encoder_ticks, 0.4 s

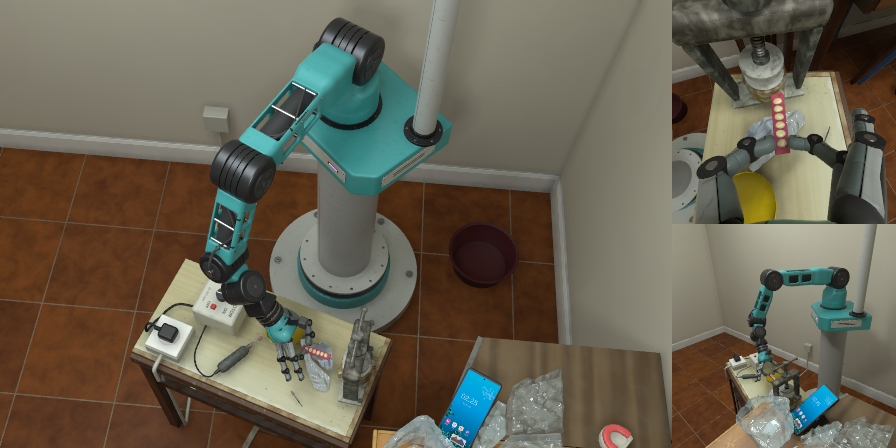R joints -18 81 84 -45 14 1, 421 345 672, -25 63 -73, 89 45 8, 10, tips 0 -15 107, 19 71 119, 0 10 109, -19 74 117. Camera 840 884 2391, -34 -38 -86, -77 64 2
1849,2971,3002,1541,2204,2057,10,0,-15,107,19,71,119,0,10,109,-19,74,117

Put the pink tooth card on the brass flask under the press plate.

1835,2990,2928,1523,2315,2030,0,0,-12,106,19,74,117,0,5,107,-19,75,117
